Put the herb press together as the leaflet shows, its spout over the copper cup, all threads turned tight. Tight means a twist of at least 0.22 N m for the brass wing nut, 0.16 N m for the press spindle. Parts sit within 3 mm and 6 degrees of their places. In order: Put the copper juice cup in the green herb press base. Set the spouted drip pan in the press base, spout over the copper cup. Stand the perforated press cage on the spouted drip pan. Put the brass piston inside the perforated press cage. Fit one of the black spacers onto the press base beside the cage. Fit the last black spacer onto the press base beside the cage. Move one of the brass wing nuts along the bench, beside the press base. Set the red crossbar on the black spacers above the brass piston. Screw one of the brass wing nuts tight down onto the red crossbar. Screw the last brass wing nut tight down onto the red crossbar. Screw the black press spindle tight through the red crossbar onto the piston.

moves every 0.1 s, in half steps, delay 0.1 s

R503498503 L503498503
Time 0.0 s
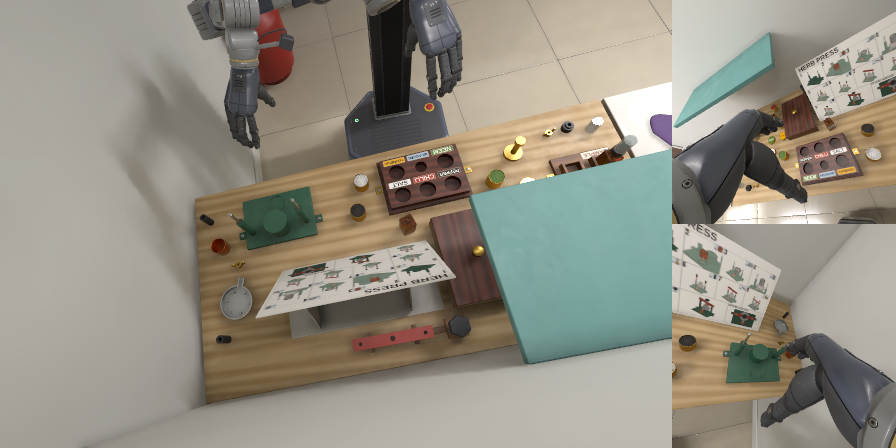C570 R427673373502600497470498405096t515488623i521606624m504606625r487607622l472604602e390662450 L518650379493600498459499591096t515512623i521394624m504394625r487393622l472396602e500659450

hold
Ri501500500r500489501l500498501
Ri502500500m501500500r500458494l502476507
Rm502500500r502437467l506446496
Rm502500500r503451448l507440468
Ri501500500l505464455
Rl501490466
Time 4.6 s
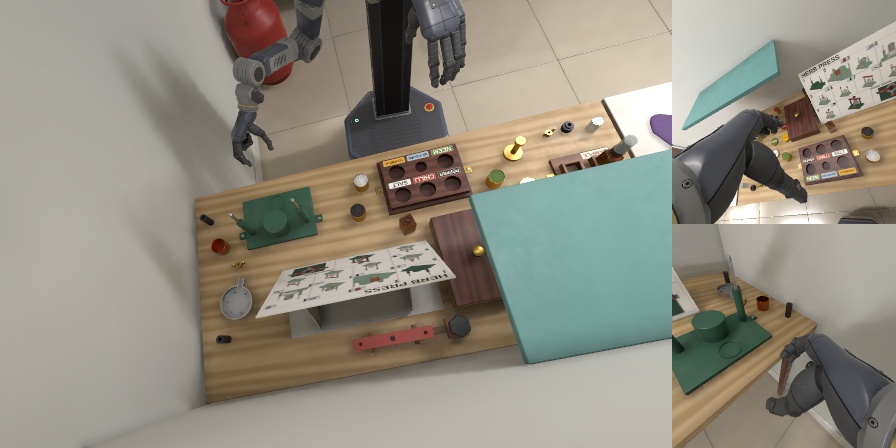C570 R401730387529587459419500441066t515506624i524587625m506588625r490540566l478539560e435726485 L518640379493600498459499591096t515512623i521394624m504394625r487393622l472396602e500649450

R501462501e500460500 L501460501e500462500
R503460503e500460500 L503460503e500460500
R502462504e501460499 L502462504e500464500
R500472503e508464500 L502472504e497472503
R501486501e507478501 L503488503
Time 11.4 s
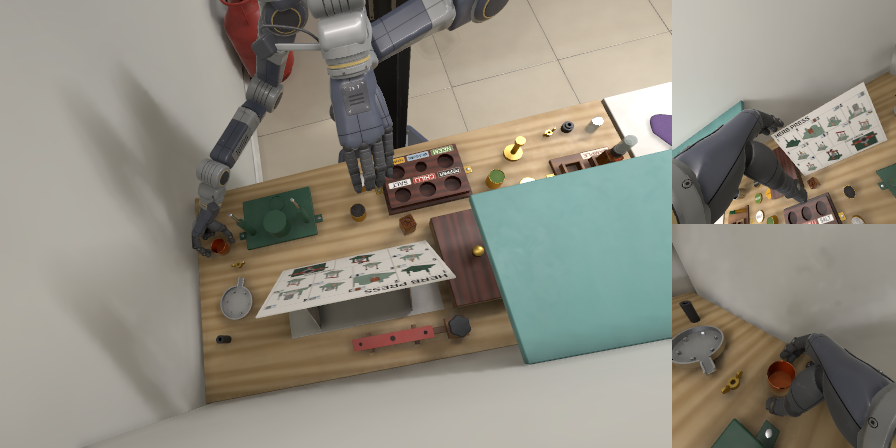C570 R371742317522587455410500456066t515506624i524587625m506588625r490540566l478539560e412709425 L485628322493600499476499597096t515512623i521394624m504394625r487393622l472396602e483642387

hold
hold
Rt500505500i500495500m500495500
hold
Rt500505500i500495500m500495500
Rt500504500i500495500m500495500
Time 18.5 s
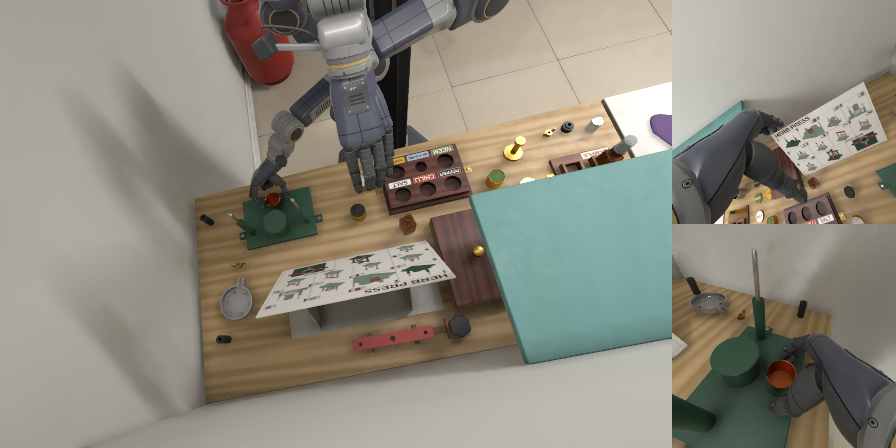C570 R412740351510587451402501481065t515507624i524587625m507587625r490541560l478540555e489703437 L485628322493600499476499597096t515512623i521394624m504394625r487393622l472396602e483642387

Rr500500504l500500503
Rr500500502l500500502
Rr500500502
hold
Rr500500501l501500501
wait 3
Li501500500r500508501l500501501
Li502500500m501500500r500538496l502520507
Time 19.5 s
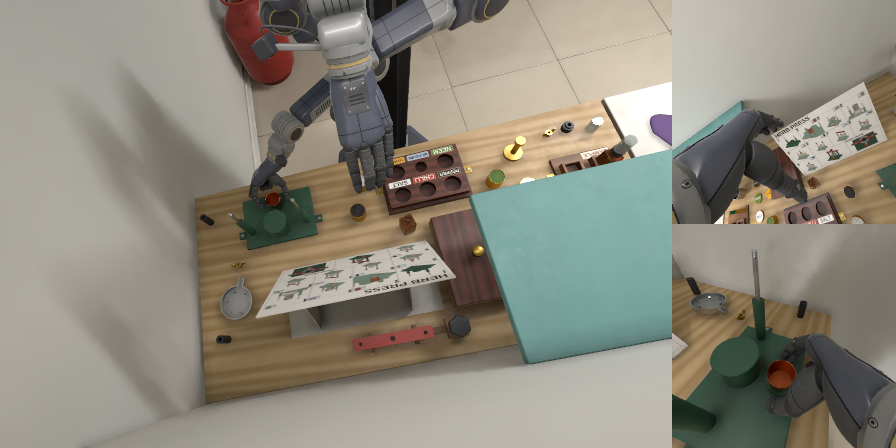C570 R412740351510587451402501481066t515506624i523588625m507587625r490540566l479539559e489703437 L485628322493600499476499597096t515512623i521394624m504394625r487393622l472396602e483642387

Lm502500500r502562471l505552498
Li502500500r503551451l507561471
Lr503524453l505538452
Ll502512465
Lr500500491l500499484
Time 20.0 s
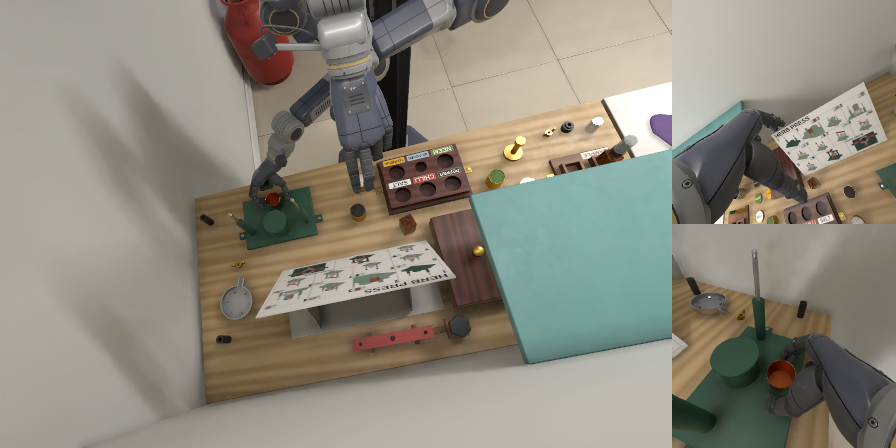C570 R412740351510587451402501481066t515506624i523588625m507587625r490540566l479539559e489703437 L485628322493600499476499597096t515512623i524395624m506394625r490460571l479462569e483642387

Lr500500498
R500486508 L516506509497494500500t500495501i500508501m500505500r500500499l500499497e495512512
R497466521 L541520520493482496500e487528529
R496454529 L558530531488474495500t500495501m500505500e481538548
R497454527 L567536536487468494500t500497501i499500500m501500500e479540562
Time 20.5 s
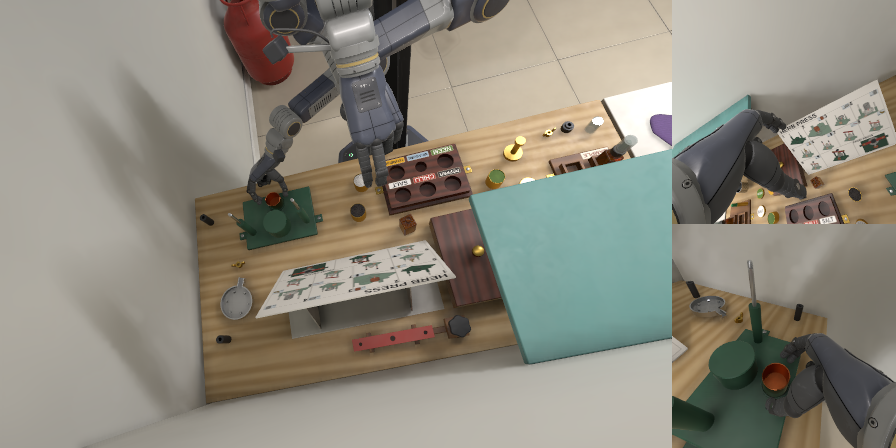C570 R412734355510587451402500481066t515506624i523588625m507587625r490540566l479539559e490702438 L493632325495600493465504594091t515507624i524403625m506399625r490460566l478461560e481647393

R498464523 L574538537487466494500t500493501i500502500m500502500r500500499e482536565
R499476516 L576540535485466492500t500497500i500501500m500503500e488538564
R500486508 L574540534487466491500t500496500i500503500e498550544
L573540536487466491500t500502499i500499500m500502500e510564522
R501498501 L573540536487466494500
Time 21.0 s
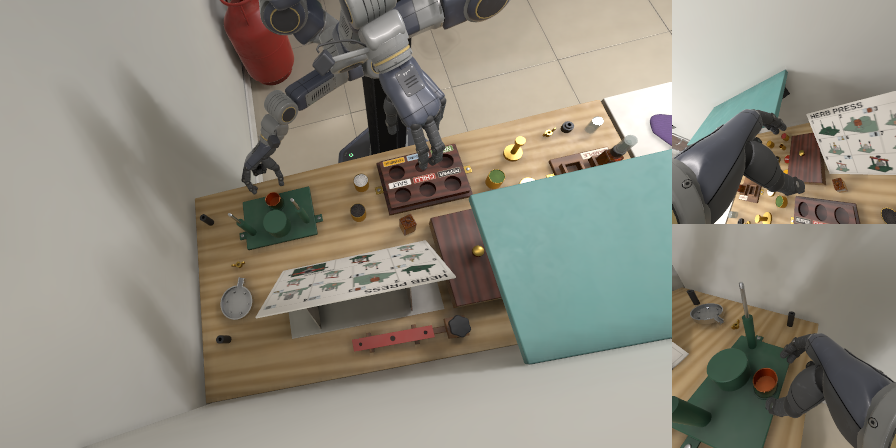C570 R411728358510587451402501481066t515506624i523588625m507587625r490540566l479539559e490702439 L513643335506598480438519576083t515502625i524404625m506402625r490460566l478461560e479660407

L573538536487466494500
L571538534485466492500
L571540534487466494500
L573540536488466492500
L571540534488466492500
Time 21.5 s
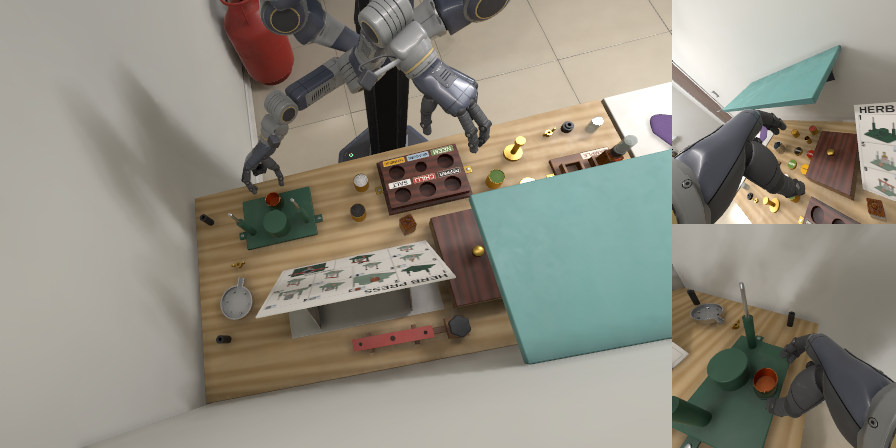C570 R411728358510587451402501481066t515506624i523588625m507587625r490540566l479539559e490702439 L531653342518594472420530552086t515504624i524403625m506402625r490460566l478461560e485677408

L571540534487466494500
L571540534487466494500e555568498
L570538533487466494500e563568495
L571538531487466494500e565562502
L571540534487466494500e564554512
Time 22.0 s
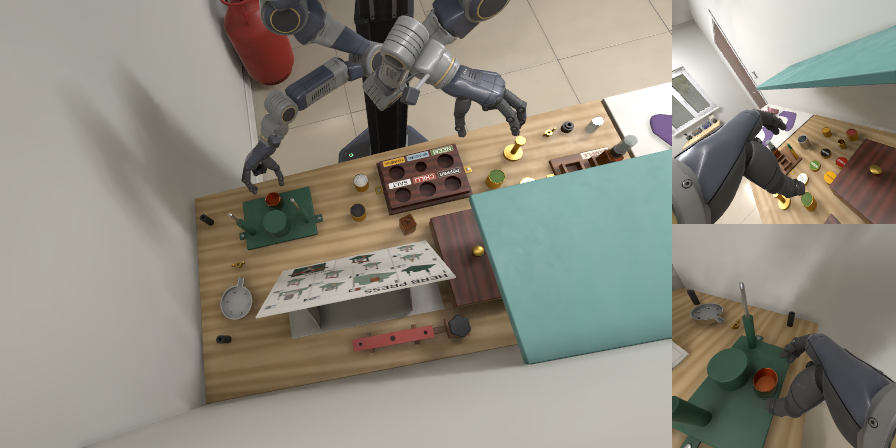C570 R411728358510587451402500481066t515506624i523588625m507587625r490540566l479539559e490702439 L553665352535588468410542516086t515504624i524403625m506402625r490460566l478461560e503699409

L571540534487466494500
L570540533487466494500
L570540530487468494500
L571540526486468495500
L571542520486466495500
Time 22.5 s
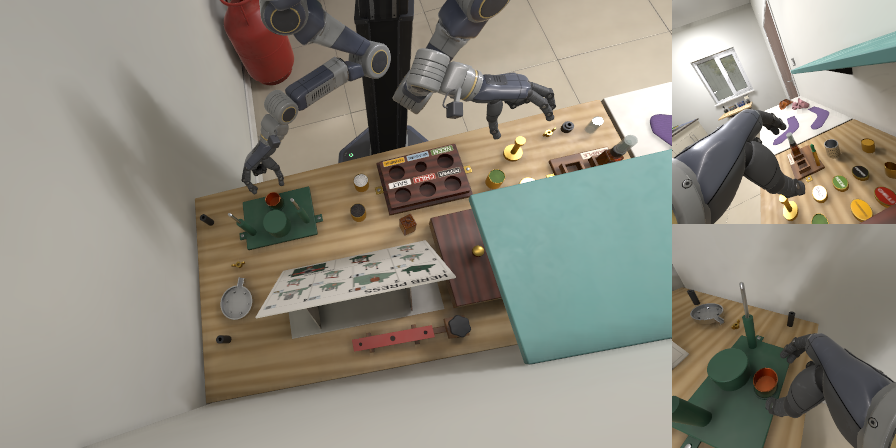C570 R411728358510587451402500481066t515506624i523588625m507587625r490540566l479539559e490702439 L574676360550581471414547481086t515504624i524403625m506402625r490460566l478461560e524712415

L570544509484466497500
L569548498484468499500
L570550485482470502500
L569552473479470503500e490496481
L569554462479470503500
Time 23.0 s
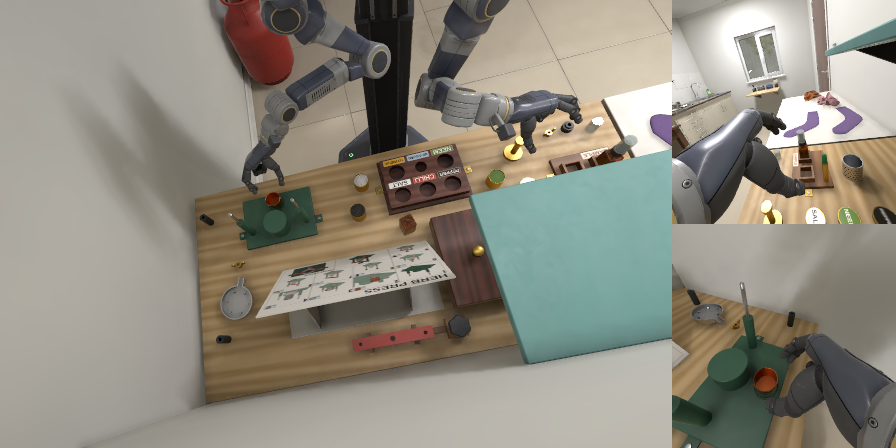C570 R411728358510587451402500481066t515506624i523588625m507587625r490540566l479539559e490702439 L594690358559577475425541448086t515504624i524403625m506402625r490460566l478461560e532715414

L567554452478472504500
L566556447476472506500
L568556445476472506500
L568556442476474506500
L566554441476474506500
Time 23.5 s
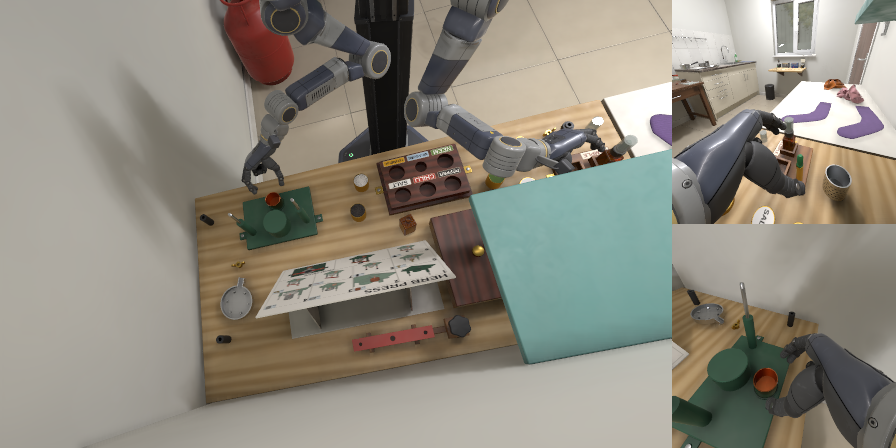C570 R411728358510587451402500481066t515506624i523588625m507587625r490540566l479539559e490702439 L612705345562575476440526424086t515504624i524403625m506402625r490460566l478461560e526710399

L566552441478474504500
L566552444478474504500
L559548448479476505500
L551538455482480502500
L536524465486486501500
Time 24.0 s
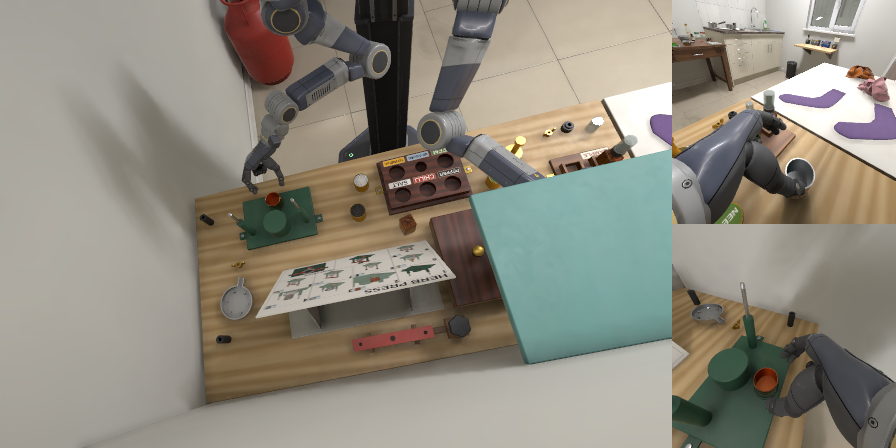C570 R411728358510587451402500481066t515506624i523588625m507587625r490540566l479539559e490702439 L630720331565573478461507408086t515504624i524403625m506402625r490460566l478461560e533700376

L523514477490492502500
L512508489493496502500
L504502496
L501500499
L500498500500500500500
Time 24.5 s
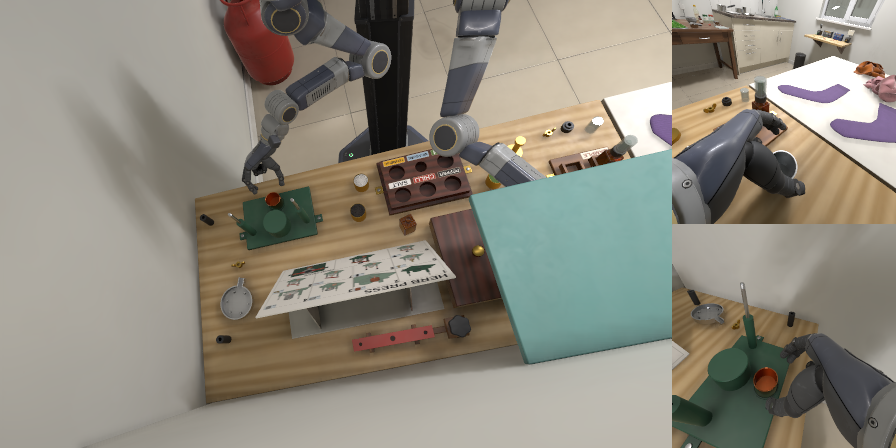C570 R411728358510587451402500481066t515506624i523588625m507587625r490540566l479539559e490702439 L635724326565572477467500406086t515504624i524403625m506402625r490460566l478461560e540695369

L500498500
hold
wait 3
L497498503
R496500502
L497496503
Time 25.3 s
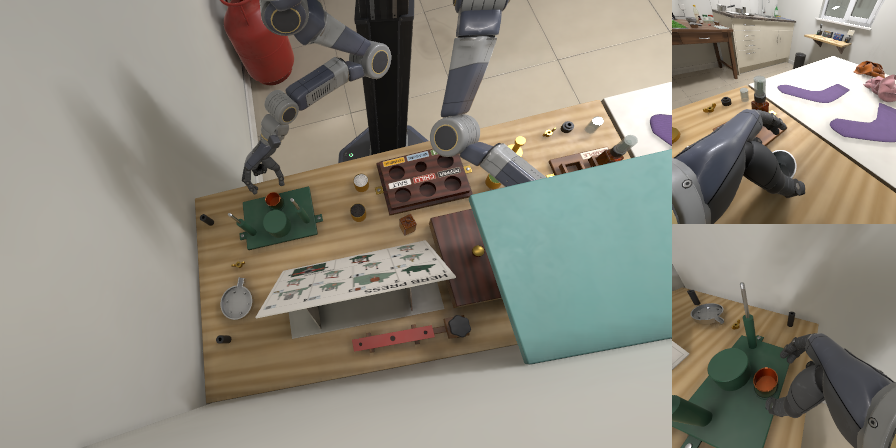C570 R411728358510587451402500481066t515506624i523588625m507587625r490540566l479539559e490702439 L635724326565572477467500406086t515504624i524403625m506402625r490460566l478461560e540695368

hold
hold
hold
L497524503
L495548503
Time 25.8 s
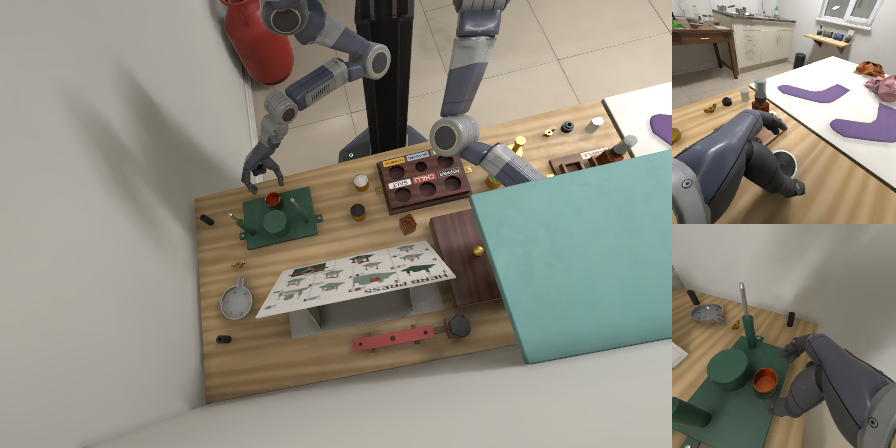C570 R411728358510587451402500481066t515506624i523588625m507587625r490540566l479539559e490702439 L635726326565572477467500406086t515504624i524403625m506402625r490460566l478461560e540695369

L495552503
L496546502
L497532503
L500518503
L499508501
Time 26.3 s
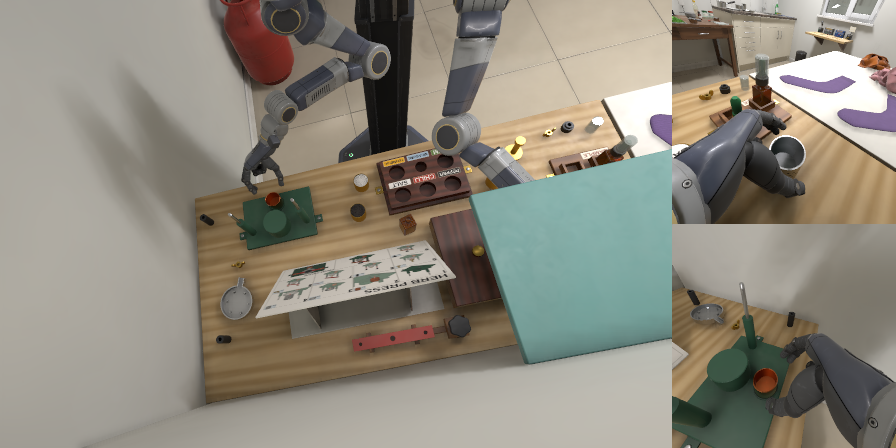C570 R411728358510587451402500481066t515506624i523588625m507587625r490540566l479539559e490702439 L634737326565572477467500406086t515504624i524403625m506402625r490460566l478461560e542698371

L499504501
hold
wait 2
Lt500493500i500505500m500505500
hold
L499498501t500494500i500505500m500505500
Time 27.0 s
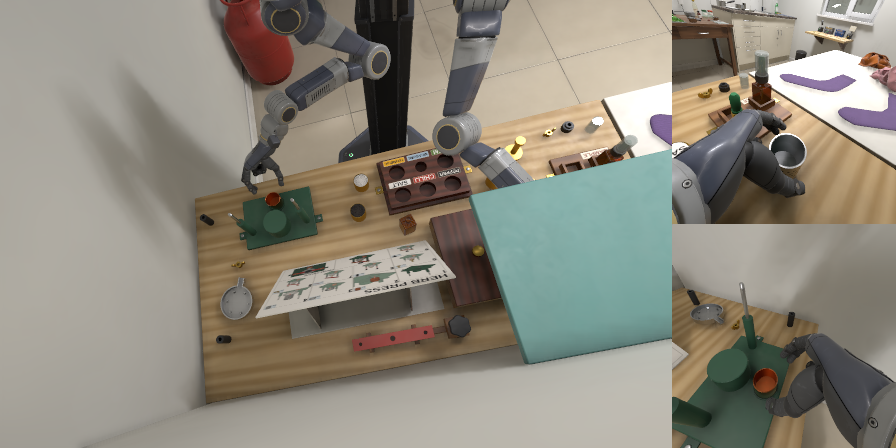C570 R411728358510587451402500481066t515506624i523588625m507587625r490540566l479539559e490702439 L634738326565572477467500406079t515500624i524406625m506405625r490460566l478461560e542698371

Lt500494500i500505500m500505500
Lt500494500i500505500m500505500
Lt500494500i500505500m500505500
Lt500495500i500505500m500505500
Lt500495500i500505500m500505500
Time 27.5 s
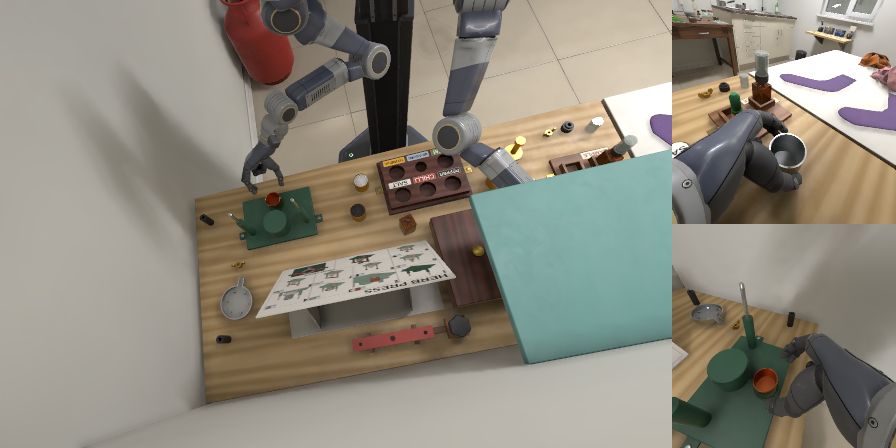C570 R411728358510587451402500481066t515506624i523588625m507587625r490540566l479539559e490702439 L634738326565572477467500406062t515491624i524414625m506413625r490460566l478461560e542698371

Lt500495500i500505500m500505500
Lt500496500i500505500m500505500
Lt500501500i500505500m500505500
Lt500499500i500501500m500501500
Lt500487499i500504500m500504499r500499499l501500499
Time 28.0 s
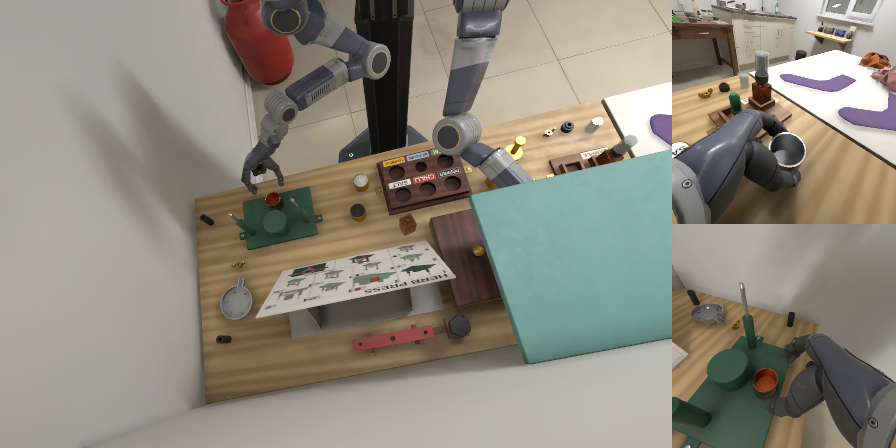C570 R411728358510587451402500481066t515506624i523588625m507587625r490540566l479539559e490702439 L634738326565572477467500406054t515489624i524420626m506419625r490460566l478461560e542698371

Lt501475496i499508499m500508498r500500497l501500497
Lt502470494i499513498m500513497
Li499514498m500514497r500500497l500500497
Lt502471493i499516497m500516496r500500497
Lr500500497l500500498
Lr500500497l501499498
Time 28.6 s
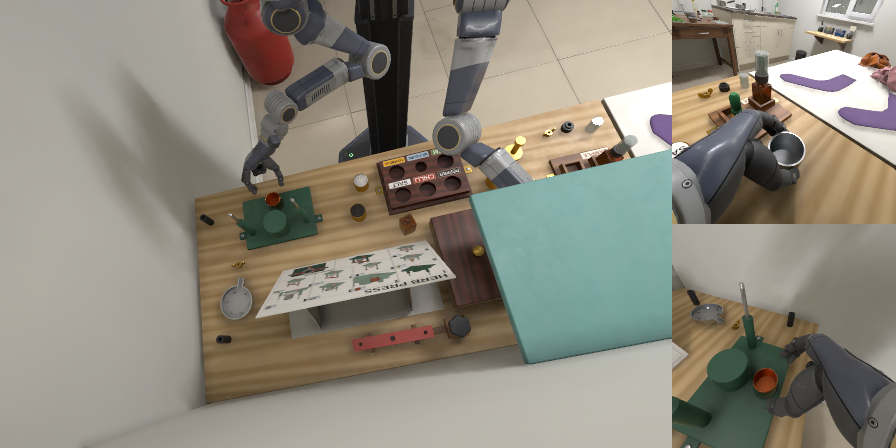C570 R411728358510587451402500481066t515506624i523588625m507587625r490540566l479539559e490702439 L634738326565572477467500406050t515485624i524421625m506419625r491460560l479460555e542698371

hold
Lt503471494r500499498l500499498
R491486489500498500500t500492500i500508500m500508500 L499484501
R478462467503494500500t500486500i500516500m500517500 L497460503
R472454459506494503500t500484499m500517500 L487452502t503470493i498515498r499499498l500499498
R474462466506494503500 L472468504e475498504
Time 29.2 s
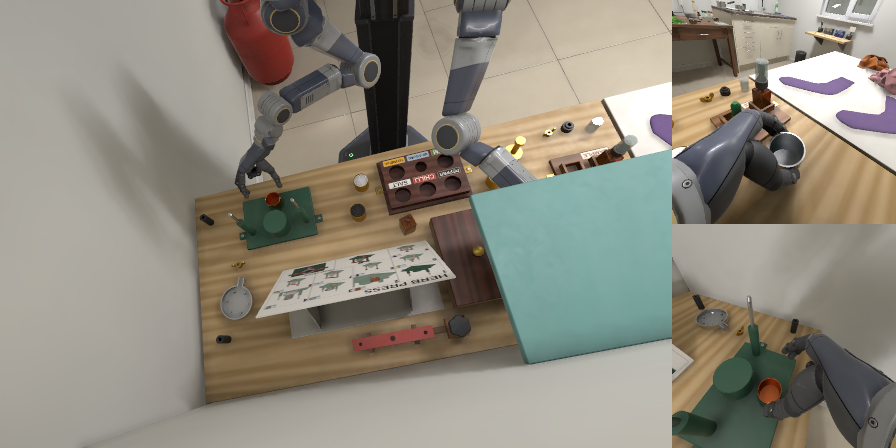C570 R408721352510588454402500478096t515492624i524603625m507602625r490540566l479539559e476711434 L633731326565572477467500406050t515485624i524421625m506419625r490459557l479459552e540697371

R480468474504494501500i500503499 L465484506499502499500e471504512
R483470477503494500500e382528494 L464490508r500498499
R485472478503496500500 L464492508500502500500
R482472476504496501500e319500507 L458494508500504500500
R478466470506494503500e329482487 L449496509500504500500
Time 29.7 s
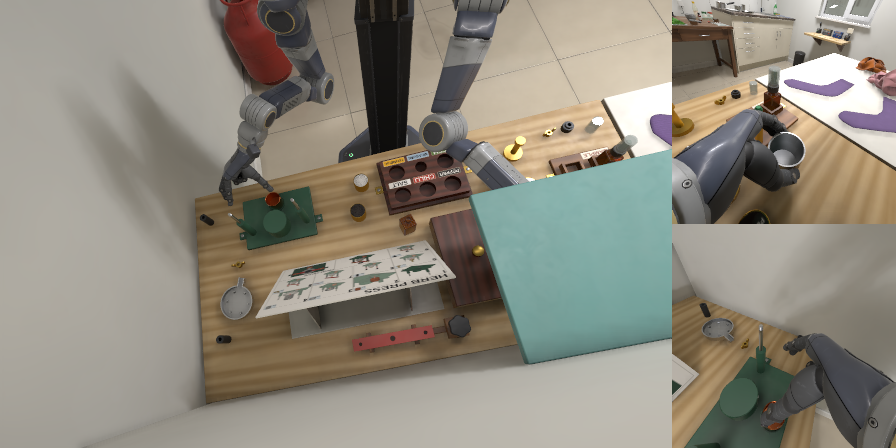C570 R403714345511590458403500474096t515488623i524606624m507606625r490540566l479539559e438717434 L623729327565572475464500407050t515485624i524421625m506419625r490457556l478458551e533699376

R477460466503492503500e369472463 L445498507500504500500
R475458462503492503500e399468450 L443500510500504500500
R470450449506492503500e399454433 L427500513500506500500
R465444434509490502500 L415498520501508501500
R464458420509488502500 L417492539500512500500
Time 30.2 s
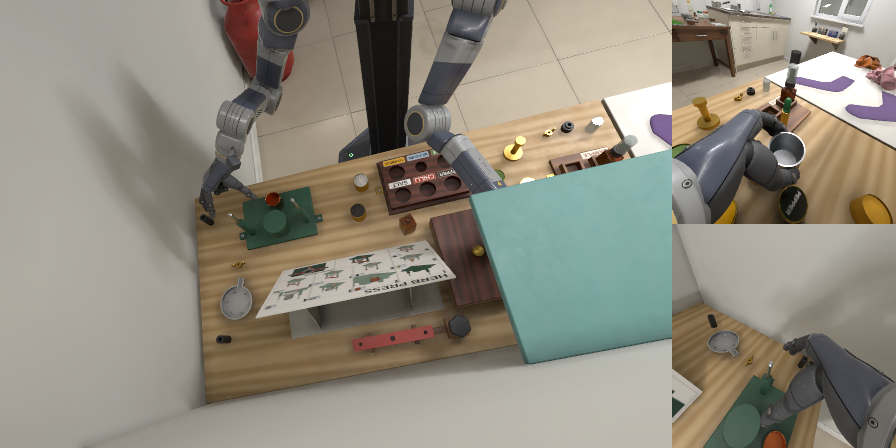C570 R396703333512592464406499467096t515488623i524606624m507606625r490540566l479539559e412709423 L606729329564572472460500408050t515485624i524421625m506419625r490457555l478458551e526703384

R467480414507488504500 L437488559500516500500
R474506415506490505500e470458444 L487484577501518501500
R481530416504492504500e486470455 L533480586501518501500
R488552420503494503500e499482462 L559480585500518500500
R495562428502496504500e508490467 L565482574500516500500
